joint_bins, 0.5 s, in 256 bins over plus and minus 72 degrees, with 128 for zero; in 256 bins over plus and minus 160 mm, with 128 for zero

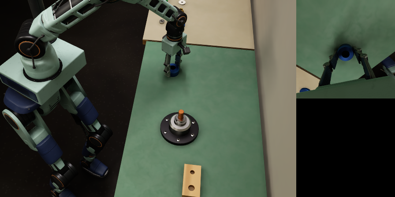R joints -31 48 25 95 -28 43 -103, 384 399 25, 1 1 -100, -14 -99 -1, 58. Torso joints 394. Camera 887 -570 1138, -35 53 -77, 84 55 0

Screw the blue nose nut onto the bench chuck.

129 126 130 127 129 131 126 84 128
